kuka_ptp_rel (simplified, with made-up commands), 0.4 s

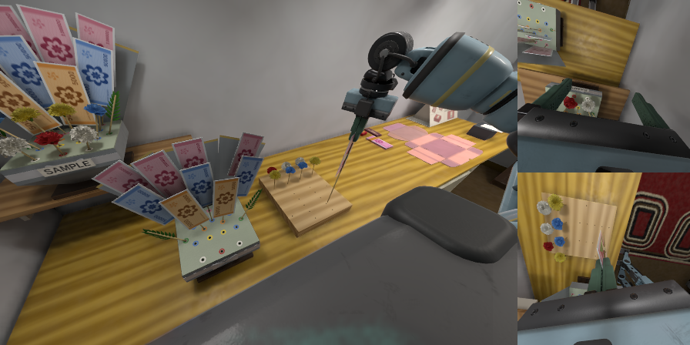R joints 142 77 -118 98 -78 103 87, 376 -492 391, 0 1 -100, -92 -39 -1, 0. L joints 138 35 -107 53 -68 115 -162, 500 358 571, 0 1 -100, 1 100 1, 110. Torso joints 517. Base. Head -26 41. Camera 88 -37 649, 68 -33 -66, -43 -90 0

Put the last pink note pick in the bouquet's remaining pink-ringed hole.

R: PTP_REL {A1 -3.16, A2 -8.41, A3 1.28, A4 -3.22, A5 5.63, A6 -3.19, A7 -23.60}
L: PTP_REL {A1 -0.10, A2 0.02, A3 -0.02, A4 0.12, A5 0.03, A6 -0.05, A7 0.08}
